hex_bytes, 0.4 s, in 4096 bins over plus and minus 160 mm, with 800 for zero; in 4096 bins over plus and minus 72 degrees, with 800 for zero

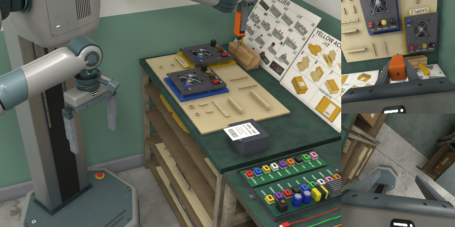R -206 728 940, 0 100 0, -64 0 -77, 128. L 334 783 1864, 1 100 0, -38 0 92, 42. Base. Camera 1027, 1 57 82, 100 -1 0

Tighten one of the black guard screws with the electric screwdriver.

800800800800800800000C3961B825800800800C0A800800800
